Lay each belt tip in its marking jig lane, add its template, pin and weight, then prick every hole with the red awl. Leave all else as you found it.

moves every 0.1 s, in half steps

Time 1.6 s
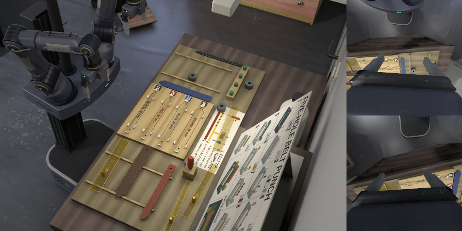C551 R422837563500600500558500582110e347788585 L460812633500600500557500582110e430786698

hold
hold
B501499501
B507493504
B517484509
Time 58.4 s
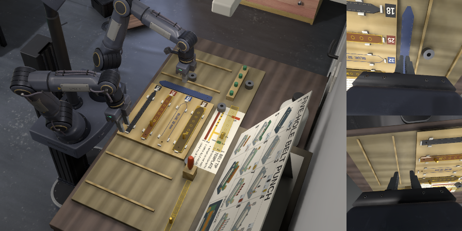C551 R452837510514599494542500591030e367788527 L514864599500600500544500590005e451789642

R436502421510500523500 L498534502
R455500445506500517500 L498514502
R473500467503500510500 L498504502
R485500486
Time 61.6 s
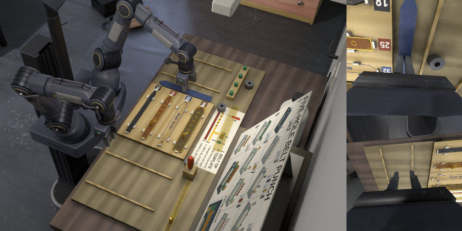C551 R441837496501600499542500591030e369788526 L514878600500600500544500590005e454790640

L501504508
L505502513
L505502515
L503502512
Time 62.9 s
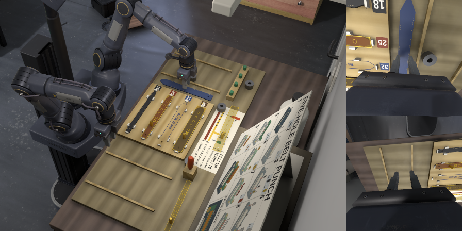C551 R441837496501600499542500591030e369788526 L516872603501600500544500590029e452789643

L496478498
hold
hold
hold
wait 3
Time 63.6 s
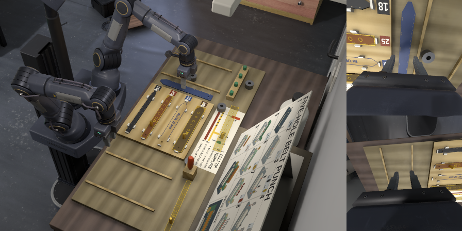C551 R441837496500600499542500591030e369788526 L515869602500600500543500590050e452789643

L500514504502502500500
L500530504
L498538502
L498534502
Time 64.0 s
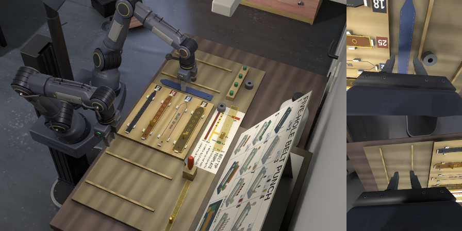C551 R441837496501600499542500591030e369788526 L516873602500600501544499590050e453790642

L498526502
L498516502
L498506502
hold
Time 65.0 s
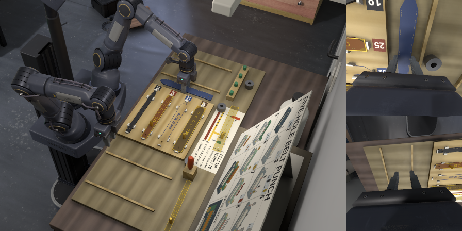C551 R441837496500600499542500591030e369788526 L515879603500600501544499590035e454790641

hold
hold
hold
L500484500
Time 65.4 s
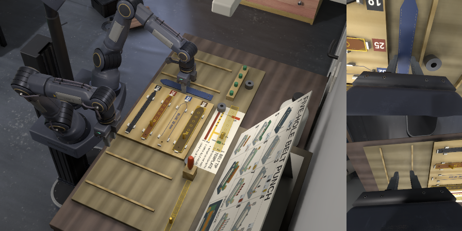C551 R441837496500600499542500591030e369788526 L515879603500600501544499590035e454790641

L498468500500504500500
L497452494500516500500
L493446485500530500500
L489456469500542500500
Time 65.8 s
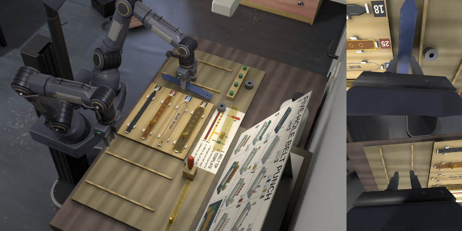C551 R441837496500600499542500591030e369788526 L515870601500600501554499584035e452789642

L483470448500550500500
L479488431500556500500
L476496421500562500500
L474500419500564500500
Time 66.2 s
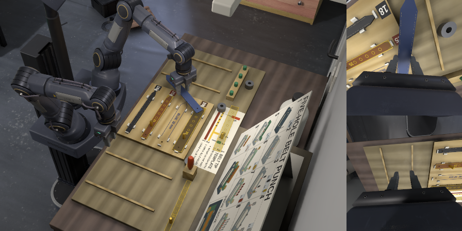C551 R441837496500600499542500591030e369788526 L511866584500600501586499550035e454790637

L474500419498564500500
L474500417498566500500
L474498417500566500500
L476498419500564500500
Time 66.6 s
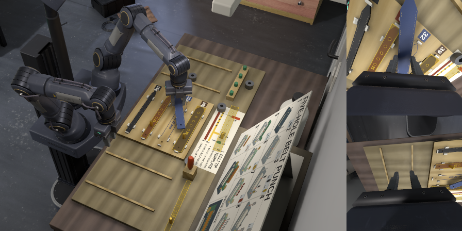C551 R441837496501600499542500591030e369788526 L505866566500600501600500502035e458793628

L476500419500564500500
L477500427498558500500
L478502435498552500500
L486508458500536500500
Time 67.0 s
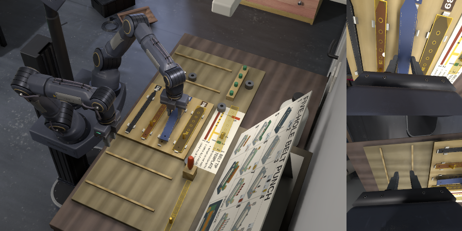C551 R441837496501600499542500591030e369788526 L502867552500600501594500466035e461798618

L492514479500522500500
L496508496
L498502502
L498498504500500500500
hold
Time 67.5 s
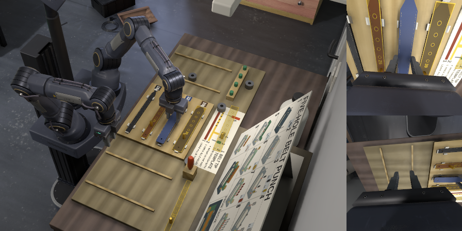C551 R441837496501600500542500591030e369788526 L501869549500600501590500456035e462799616

L500498502
hold
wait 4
L500498504
hold
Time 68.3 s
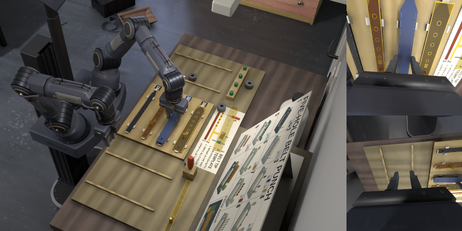C551 R441837496501600500542500591030e369788526 L501869549500600501590500457035e462799616

hold
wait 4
L498508504498500500500
L497518506
L500520504498500502500
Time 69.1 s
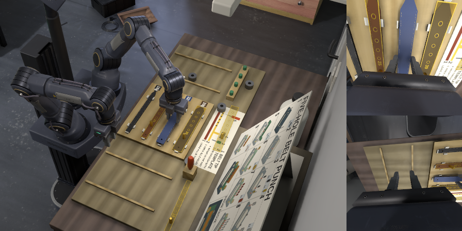C551 R441837496501600500542500591030e369788526 L501871549500600500590500457035e462799617

L500520504
L498518502e497502494
L498512502500500500517
L498506502
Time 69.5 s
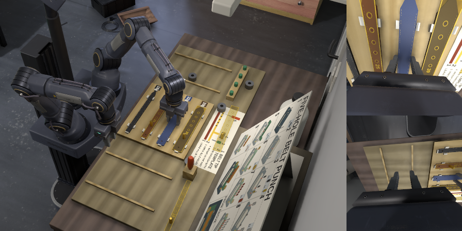C551 R441837496501600500542500591030e369788526 L501875549499600500590500457035e462800616

hold
hold
hold
hold
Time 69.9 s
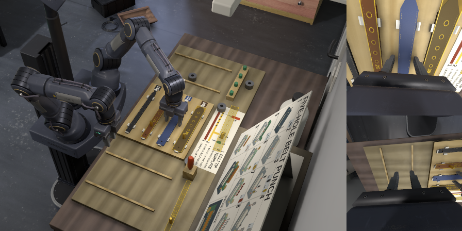C551 R441837496501600500542500591030e369788526 L501875549500600500590500456052e462800616

hold
hold
R503498488 L500486502
R509498471498500496500 L500468504500498500500
R520498444495498491500 L498442504500488500500
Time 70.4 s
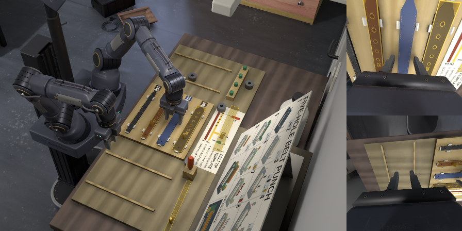C551 R442837493501600499542500591030e371788526 L501872549499600500590500457052e462799616

R528498418493498487500 L497420508500478500500
R544498402492498483500 L500412516500468500500
R561498396490498481500 L501416526500462500500
R575496401490498481500 L500424540500460500500
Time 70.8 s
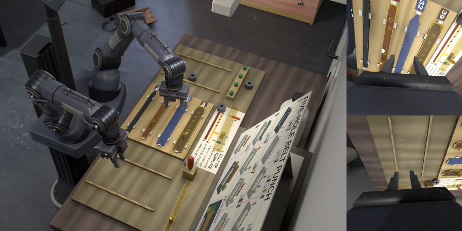C551 R454837469515599493541500591030e382789523 L501852553500600500598500482052e458797618

R588496409490498479500 L500432554500460500500
R597496417490498479500 L503442567500460500500
R605496422490498479500 L504452579500460500500
R604502428490498481500 L505464591500456500500
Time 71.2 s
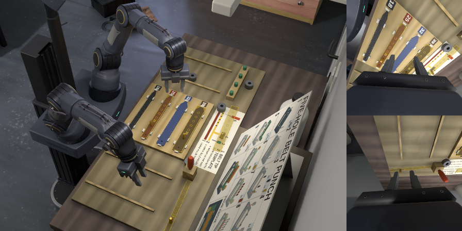C551 R475837451529595488539500592030e401797514 L502841568500600499599500512052e454792628

R597512434492496481500 L504474601500454500500
R584526442493498485500 L504484615500448500500
R569540453495500489500 L506492621502446502500
R556558462 L505496627502444502500
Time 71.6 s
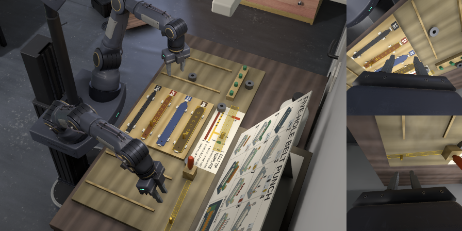C551 R492844439537592484538500592030e418812504 L503838592500600499587501550052e447788645

R545574468 L505498627500444500500
R530584479 L505500625500444500500
R517586488 L505500625502444500500
R506564497 L505500611502450500500
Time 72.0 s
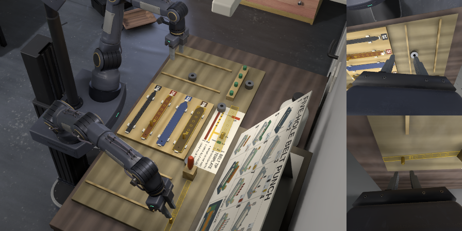C551 R499862434537591484538500592030e423820500 L505838619500600499559500581052e440787661

R502540500 L504498595500458500500
R500516502 L501498564500474500500
R498504502 L500500540502486500500
L500500518502494500500
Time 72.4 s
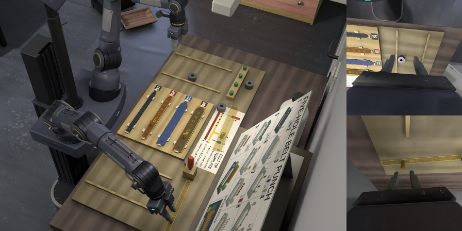C551 R499866434538591484538501592030e422820500 L505838632500600500543500590052e436788667

hold
hold
hold
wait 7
R496516500500500498500
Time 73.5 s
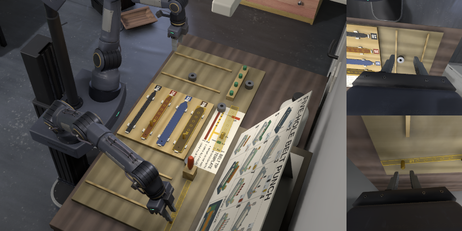C551 R499866434537591484538501592030e422819500 L505838632500600500543500590052e436788667

R496532498
R496538498 L496498500
R496536500
R498528502
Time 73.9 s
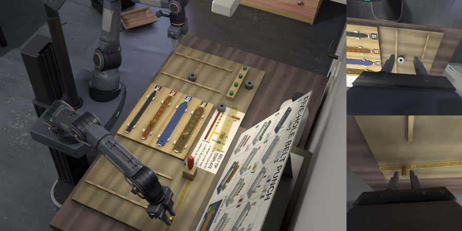C551 R498874434538591484538500592030e421819499 L505838631500600500543500590052e436788667

R498516502
R498506502
hold
hold
R500498502500500500479
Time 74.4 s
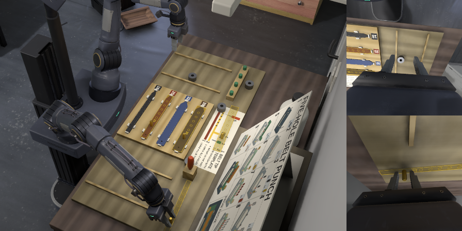C551 R498876433538591484538500592030e421819499 L505838631500600500543500590052e436788667

hold
R498500502
hold
hold
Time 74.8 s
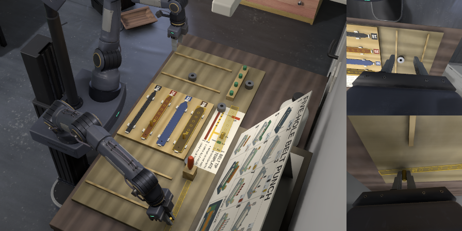C551 R498876433538591484538500592012e421819499 L505838631500600500543500590052e436788667

hold
hold
R498498502500500500497
R498498502500500500497
R498498502500500500497
R498498502500500500497
R498498502500500500505
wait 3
R498482502
R498464502
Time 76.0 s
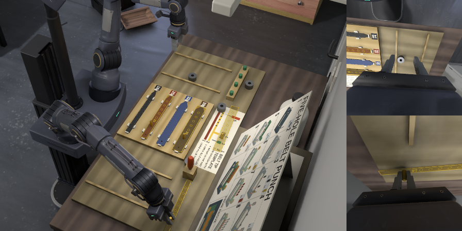C551 R498875433538591484538500592012e421819499 L505838631500600500543500590052e436788667

R493434505
R483414510
R460416520
R436438534500502500500 L498500502
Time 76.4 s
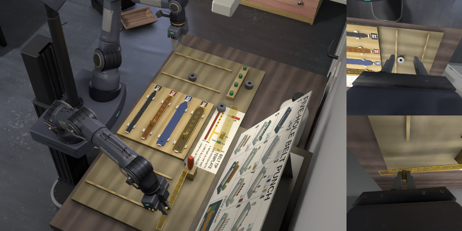C551 R493858436538591484538500592012e418814501 L505838631500600500543500590052e436788667

R426464553
R429486569
R438498594
R450500612502502500500
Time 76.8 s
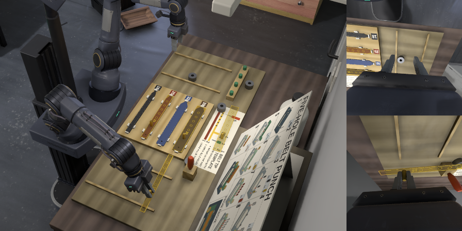C551 R479855453538591483539500592012e400797512 L505838631500600500543500590052e436788667

R457500624
R463500627
R469500627
R471500630502502500500
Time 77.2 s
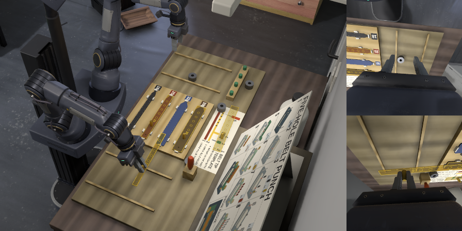C551 R472855476538591483540500592012e382789523 L505838631500600500543500590052e436788667

R472500632
R475500628
R477500630
R479500627500502502500
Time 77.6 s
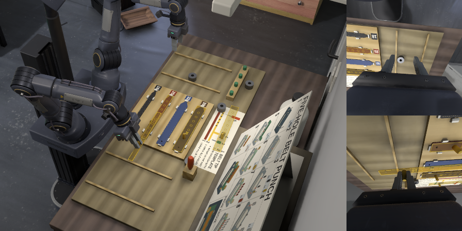C551 R466856508538591483541500591012e368788527 L505838631500600500543500590052e436788667

R479500630
R479500630502502500500
R481502629
R481510625502502500500
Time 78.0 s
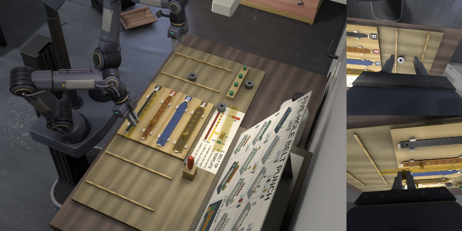C551 R462856536538591482542500591012e365789527 L505838632500600500543500590052e436788667

R483528611
R487542587
R493542552
R496536524
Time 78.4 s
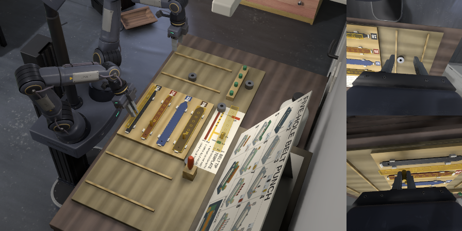C551 R460865552537591482543500590012e371787528 L505838632500600500543500590052e436788667

R497520506
hold
hold
hold
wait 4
